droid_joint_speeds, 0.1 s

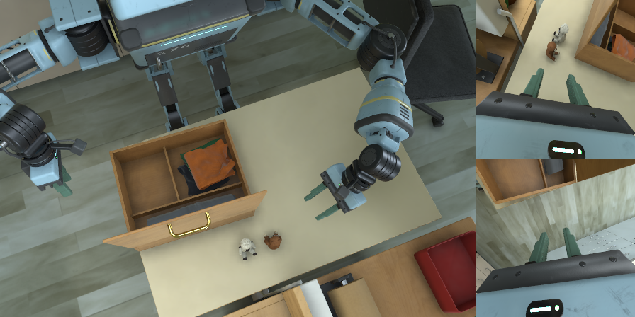R joints 118 80 -63 123 96 -103 -45, 415 -394 1081, 26 0 -97, 96 -4 26, 30. L joints 110 38 -82 71 116 -66 -56, 636 154 953, 9 -65 -75, -99 -14 0, 46. Torso joints 404. Base. Camera 803 -128 2017, -31 13 -94, 34 94 1

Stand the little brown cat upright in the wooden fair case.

[0.00, 0.00, 0.00, -0.01, 0.00, 0.00, 0.00, 0.73, 0.00, -0.01, 0.00, -0.01, 0.00, 0.00, -0.01, 0.58, 0.000, 0.027, -0.031, 0.00]
